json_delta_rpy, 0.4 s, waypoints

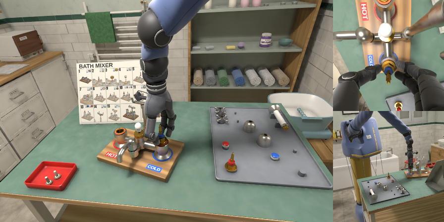R 728 -20 116, 0 1 -100, 59 -81 0, 34, tips 0 -29 177, 15 28 179, -15 28 178. Base. Camera 227 148 552, 78 -31 -54, -40 -92 -6

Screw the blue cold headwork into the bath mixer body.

{"arm": {"position": {"x": 0.1, "y": -0.3, "z": -0.1}, "rotation": {"roll": 0.0, "pitch": 0.0, "yaw": -0.1}, "grip": 0.16, "thumb": {"thumb_x": 0.0, "thumb_y": 6.6, "thumb_z": -1.0}, "index": {"index_x": 0.0, "index_y": -6.6, "index_z": -0.9}, "middle": {"middle_x": 0.0, "middle_y": -5.2, "middle_z": -0.9}}, "base": {"forward": 0.0, "left": -0.1, "turn_left": 0.0}}
